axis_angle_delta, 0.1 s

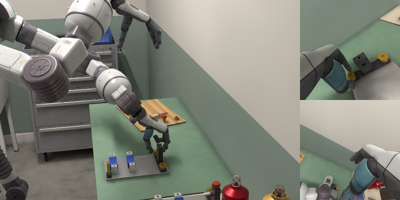R 700 -123 523, 0 0 -100, 100 0 0, 119, tips 21 -14 152, 30 130 154, 6 130 155. L 771 -107 46, 0 1 -100, -99 -15 0, 19, tips 21 -30 153, 23 -85 154, 8 -54 93. Camera 699 -1644 892, 3 93 -37, 100 -3 -2

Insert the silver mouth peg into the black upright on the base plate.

right position: 0.0 0.0 0.0
left position: 0.0 0.0 0.4; gripper: 2.0; thumb: 0.1 -0.1 0.0; index: 0.0 0.0 0.0; middle: 0.0 0.0 0.0
